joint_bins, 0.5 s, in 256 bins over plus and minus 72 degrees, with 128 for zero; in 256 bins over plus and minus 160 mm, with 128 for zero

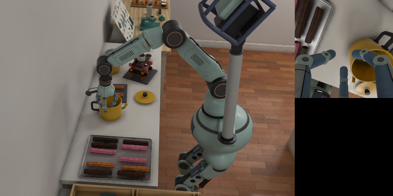R joints -16 31 85 -2 57 99, 526 154 990, -1 0 -100, 15 -99 -1, 38, tips 0 -28 147, 24 14 146, -23 13 146. Torso joints 284. Base. Camera 134 1317 2036, 12 -77 -63, -98 -19 5

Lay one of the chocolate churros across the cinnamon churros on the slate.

112 141 125 125 120 149 69 128 128 128 128 128 128 128 128 128 128 128 128 128
